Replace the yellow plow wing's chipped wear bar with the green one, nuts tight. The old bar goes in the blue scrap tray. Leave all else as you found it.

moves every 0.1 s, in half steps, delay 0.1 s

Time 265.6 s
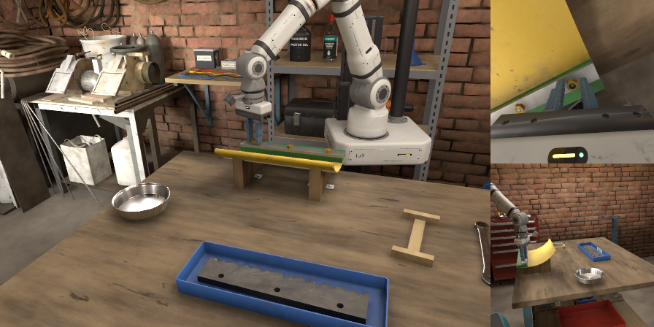C526 R503612523500600500419500559025e570501562

R500500500500386500500
R500500500500386500500
R500500500498386499500
R500498500500388500500
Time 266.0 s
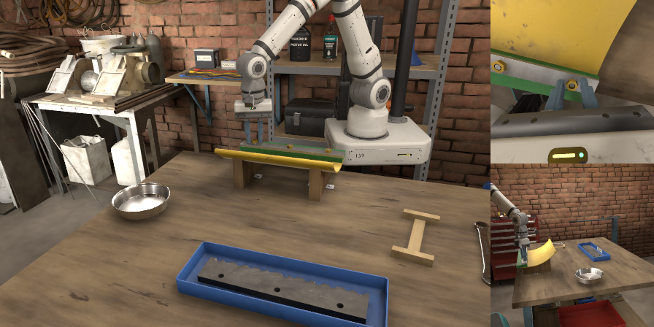C526 R503612523500600500401500483025e570501562

R500498500500388500500
R500500500500386500500
R500500500500386500500
R500500500501386498500
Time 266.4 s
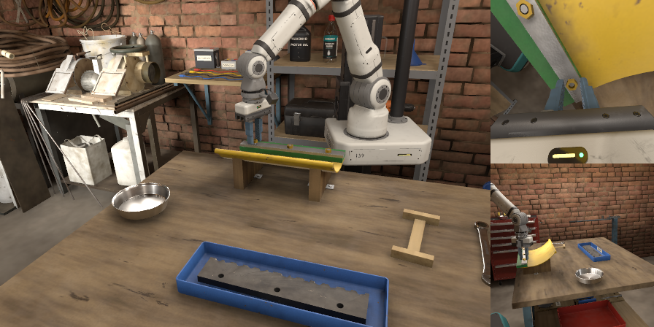C526 R503612523500600500444500417025e570501562

R500498500501386498500
R500500500500388500500
R500500500498388499500
R500500500500386500500
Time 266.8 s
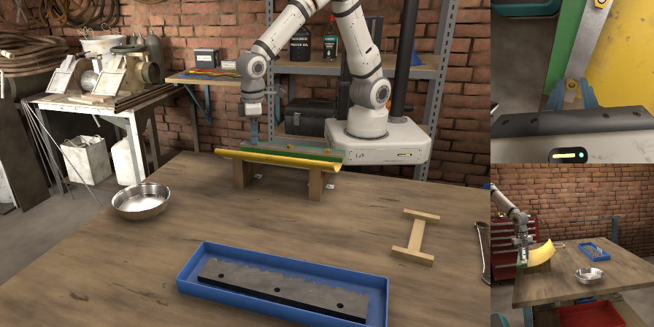C526 R503612523500600500521500402025e570501562

R499500502500386500500
R500498500500386500500
R500498500500388500500
R500500500500388500500
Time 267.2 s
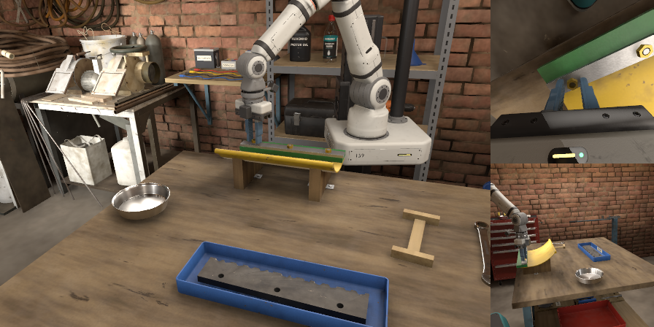C526 R503611523500600500585500448025e570501562

R500500500500386500500
R500498500500386500500
R500498500500386500500
R500500500500386500500
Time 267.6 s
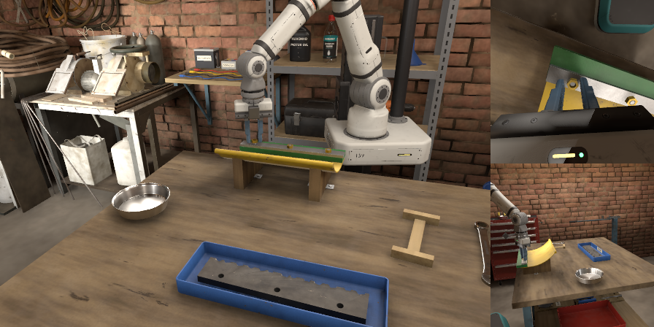C526 R503611523500600500597500525025e571501562

R500500500500388500500
R500500500500388500500
R500500500500394500500
R500500500500430500500
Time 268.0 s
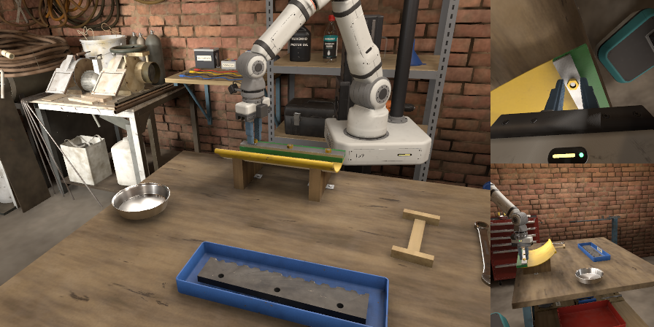C526 R503611523500600500550500587025e571501562

hold
hold
R500500500500500500483
hold
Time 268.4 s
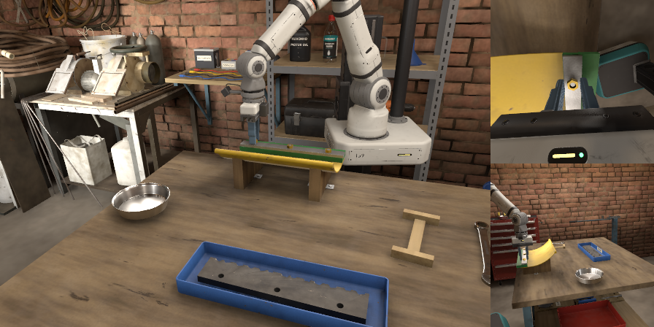C526 R503611523500600500530500595025e570501562

hold
hold
hold
hold
R500498500500548500500
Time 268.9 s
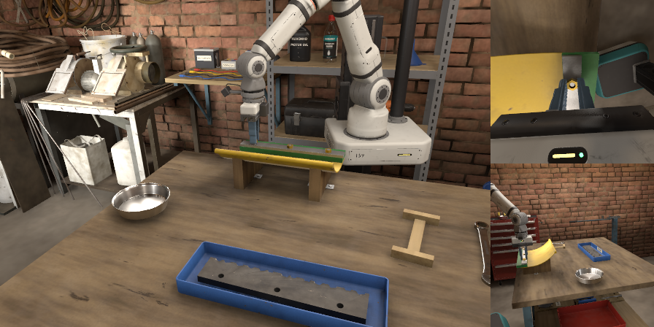C526 R503611523500600500530500595016e570501562

R500498500500594500500
R500500500500616500500
R500500500500616500500
R498500499500618500500
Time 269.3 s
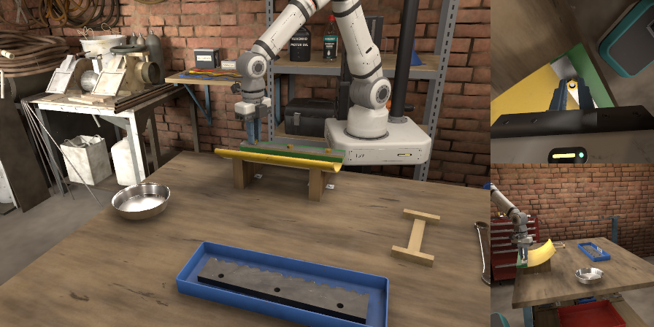C526 R503611523500600500586500551016e570501562

R498500499500618500500
R498500499500618500500
R498500499502616501500
R498500499502616501500
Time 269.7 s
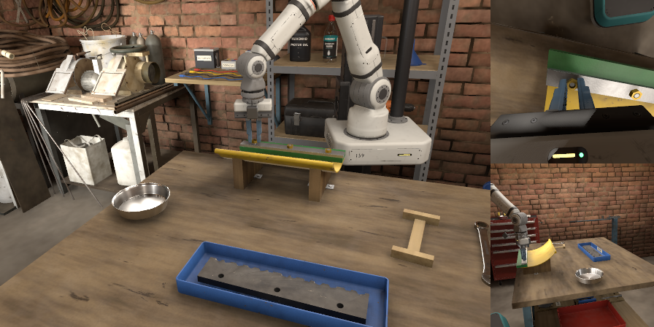C526 R503611523500600500596500471016e570501562

R498500499500618500500
R498500499499618502500
R498500499499618502500
R498500499500618500500
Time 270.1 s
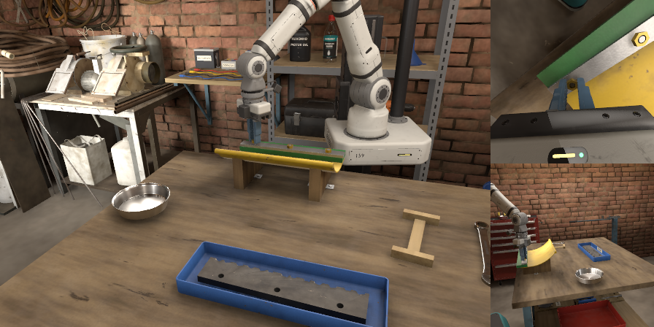C526 R503611523500600500542500409016e570501562

R498500499500618500500
R498500499502618501500
R498500499502618501500
R498500499501616503500
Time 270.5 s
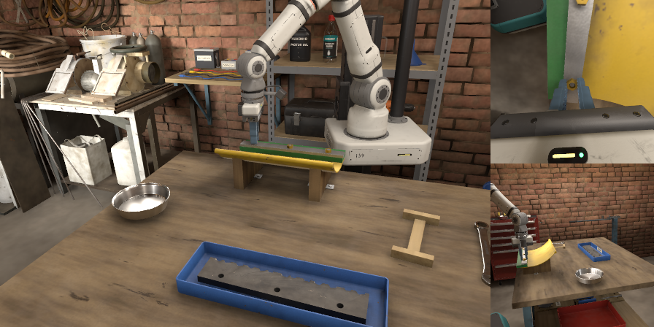C526 R503612523501600500461500408016e570501562

R498498499499616502500
R498498499499618502500
R498498499500618500500
R498498499500618500500
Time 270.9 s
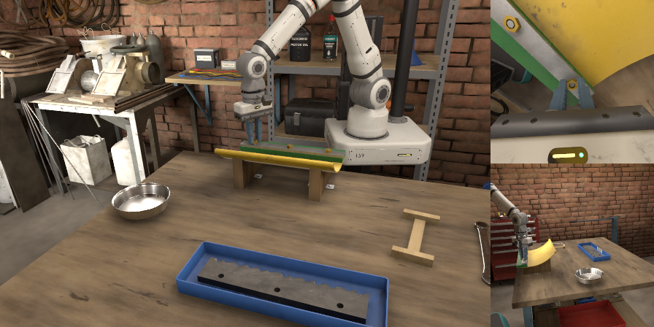C526 R503612523500600500406500467016e570501562

R498498499502618501500
R498500499502618501500
R500498500501610503510
R500498500499570502509
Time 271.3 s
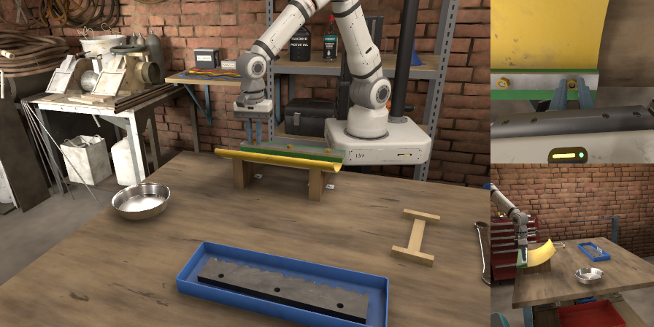C526 R503612523500600500411500546016e570501562

R500498500500528500500
hold
R500502500500492500500
R500500500500454500500
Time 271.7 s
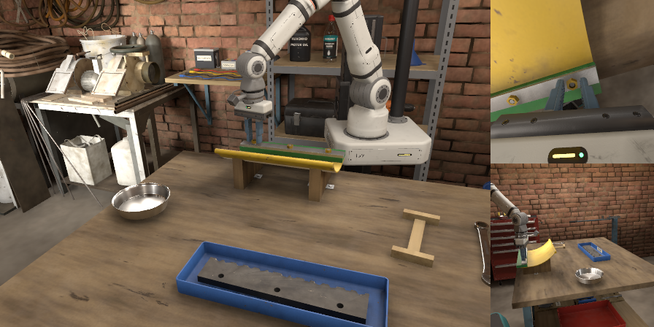C526 R503611523500600500417500556025e570501562

R500500500500414500500
R500500500500392500500
R500500500500388500500
R500500500500388500500
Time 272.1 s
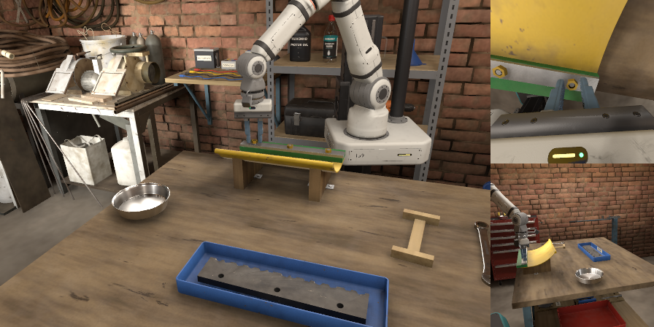C526 R503612523500600500400500491025e570501562

R500500500498386499500
R500500500498386499500
R499500502500386500500
R500500500500386500500
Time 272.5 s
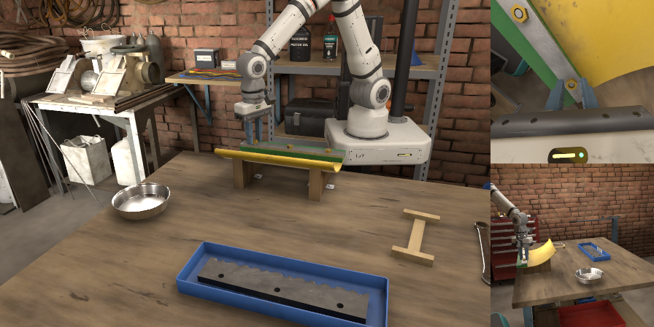C526 R503612523500600500438500422025e570501562

R500500500500386500500
R500498500500388500500
R502498501500388500500
R502500501501386498500
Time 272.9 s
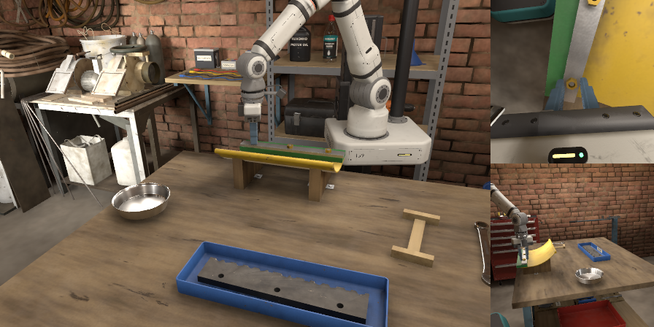C526 R503611523500600500513500401025e571501562

R500500500501386498500
R498500499500388500500
R500500500500388500500
R500500500500386500500
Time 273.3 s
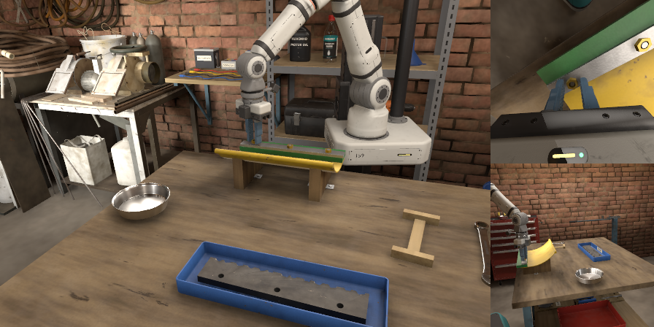C526 R503612523500600500581500441025e570501562

R500500500500386500500
R500500500498386499500
R500498500500386500500
R500500500500388500500
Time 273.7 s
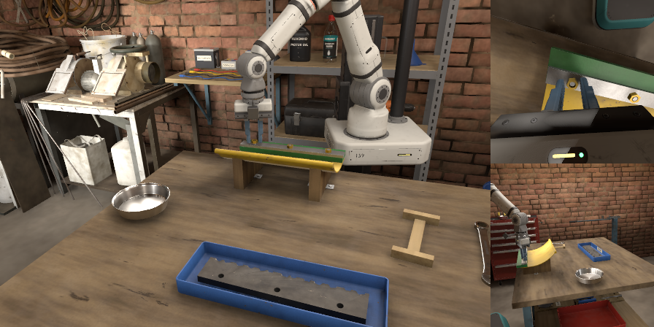C526 R503612523500600500598500518025e570501562

R500500500500388500500
R499500502500386500500
R499500502500386500500
R500500500500386500500
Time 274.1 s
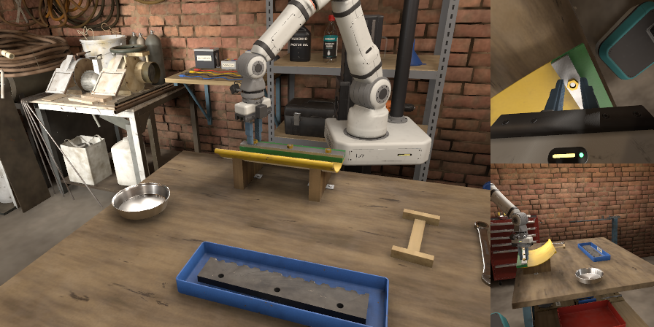C526 R503612523500600500564500577025e570501562

R500500500500394500500
R500498500500432500500
hold
R500500500500496500500
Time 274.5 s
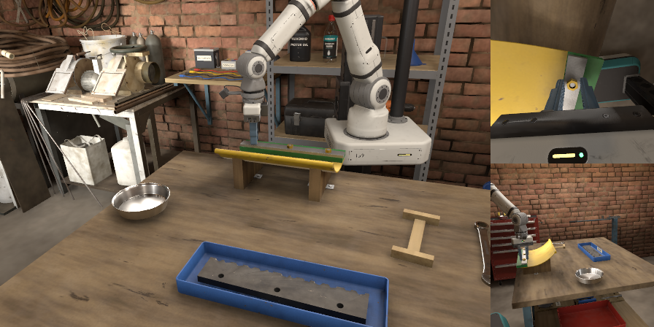C526 R503611523500600500508500600025e570501562

R500500500500500500483
hold
hold
hold
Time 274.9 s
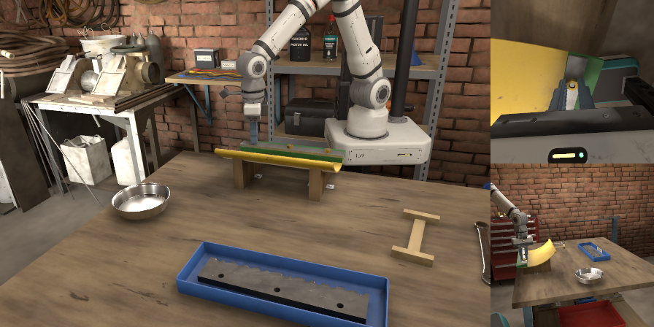C526 R503612523500600500508500600016e570501562

hold
hold
R500500500500546500500
R500500500500592500500
R501500498500616500500
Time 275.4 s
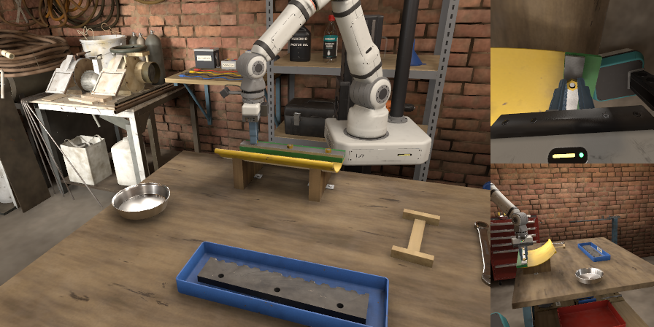C526 R503612523500600500538500592016e570501562

R501500498500618500500
R501500498500618500500
R501500498500616500500
R499500497500616500500
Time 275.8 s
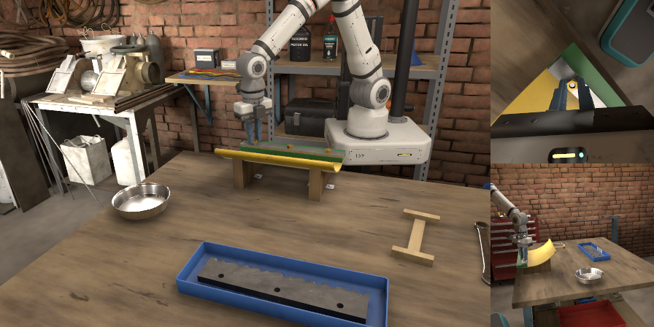C526 R503612524500600500594500534016e570501562

R499500497500618500500
R499500497500618500500
R499500497499618502500
R499500497501618503500
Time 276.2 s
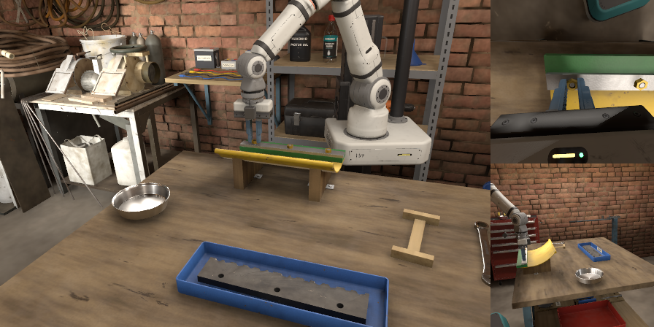C526 R503612524500600500588500453016e570501562

R499500497500618500500
R498500499500618500500
R496500498499618502500
R496500498499618502500
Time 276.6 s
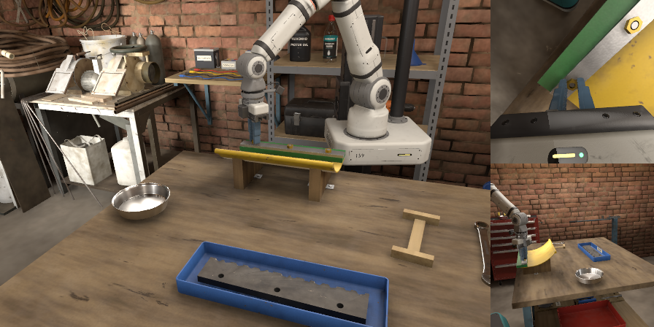C526 R503612523500600500524500403016e570501562

R496500498500616500500
R496500498502616501500
R498500499501618503500
R497500501501618503500
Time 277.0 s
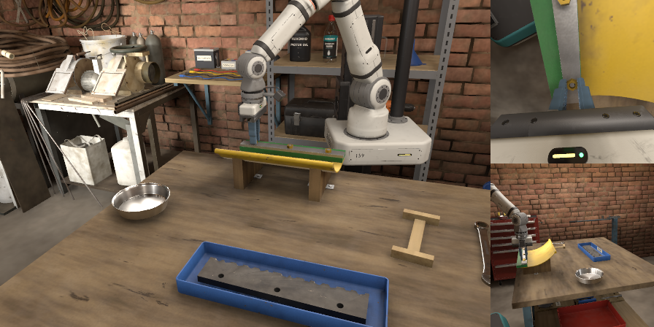C526 R503612523500600500444500417016e570501562

R497500501499618502500
R497500501500618500500
R497500501500618500500
R497500501502618501500
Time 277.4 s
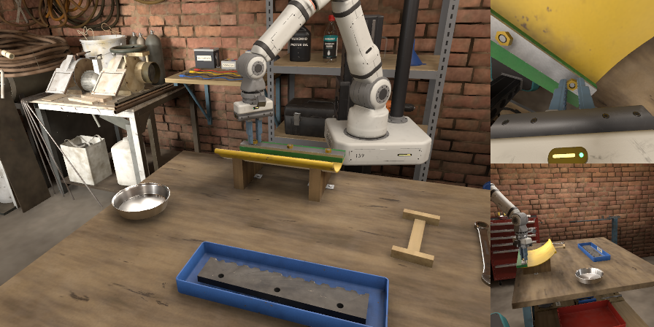C526 R503612523500600500401500486016e570501562

R499500502502618501500
R499500502502616501500
R499500502502610501510
R499500502502572501509
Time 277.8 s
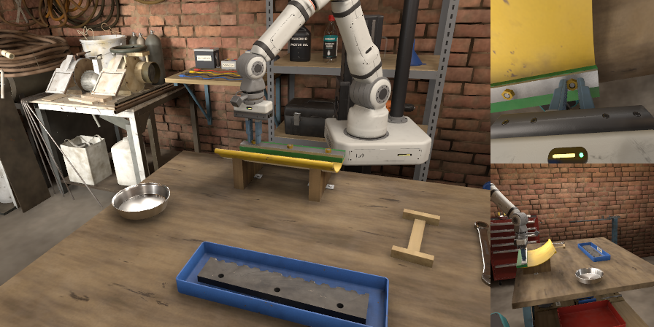C526 R503612523501600500422500562016e570501562

hold
R500500500499504502500
R501500498500492500500
R500498500500456500500
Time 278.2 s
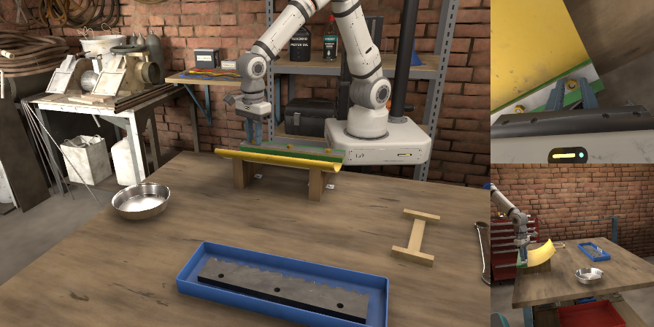C526 R503612523500600500429500570025e570501562

R500500500500414500500
R500500500500392500500
R500500500500386500500
R500500500500386500500
